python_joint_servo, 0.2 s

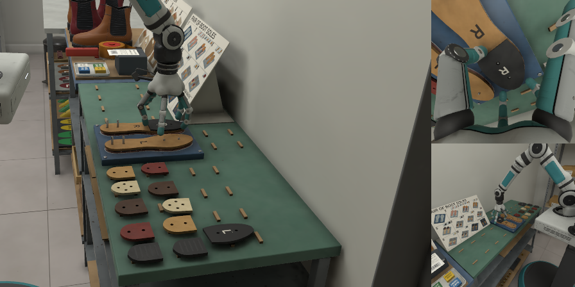R joints -18 34 109 0 37 11, 540 158 53, 0 0 -100, 99 12 0, 98, tips 0 -56 147, 113 -37 129, 34 46 147, -34 46 147, -113 -37 129. Torso joints 719. Base. Camera 393 -1233 641, 19 89 -42, 98 -18 8
arm.servo_j([-0.315, 0.596, 1.904, 0.004, 0.641, 0.192])
arm.gripper.move(0.098)
arm.move_thumb(0.000, -0.056, 0.147)
arm.move_index(0.113, -0.037, 0.129)
arm.move_middle(0.034, 0.046, 0.147)
arm.move_ring(-0.034, 0.046, 0.147)
arm.move_little(-0.113, -0.037, 0.129)
torso.move(0.719)
base.move(0.000, 0.000, 0.000)

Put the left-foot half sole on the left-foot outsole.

arm.gripper.move(0.101)
arm.move_thumb(0.000, -0.058, 0.147)
arm.move_index(0.114, -0.037, 0.129)
arm.move_middle(0.035, 0.047, 0.147)
arm.move_ring(-0.034, 0.047, 0.147)
arm.move_little(-0.112, -0.036, 0.130)
